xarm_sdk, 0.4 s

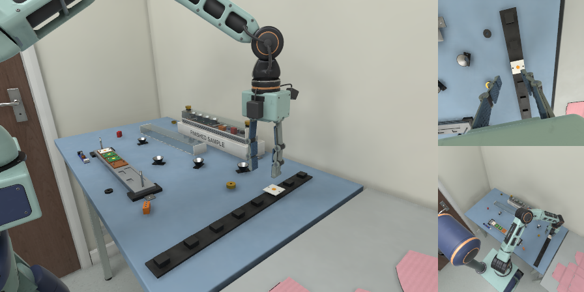R 556 -181 81, -1 0 -100, 12 -99 0, 54. Base. Camera 97 -579 355, 59 73 -34, 77 -64 -4
arm.set_servo_cartesian([556.1, -180.5, 81.3, 179.9, 0.3, 6.6])
arm.set_gripper_position(333)
base.move(0.0, 0.0, 0.0)

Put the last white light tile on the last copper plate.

arm.set_servo_cartesian([567.2, -203.9, 55.8, 179.9, -0.1, 2.9])
